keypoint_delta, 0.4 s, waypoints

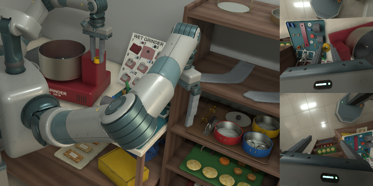R 154 626 899, 0 100 0, -60 0 80, 128. L -149 731 1443, 0 100 0, -90 0 44, 32. Base. Camera 1012, 4 53 85, 100 -7 0

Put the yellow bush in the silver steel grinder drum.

R500500501499499499499500499 L384499614511499495484500507 B500500500
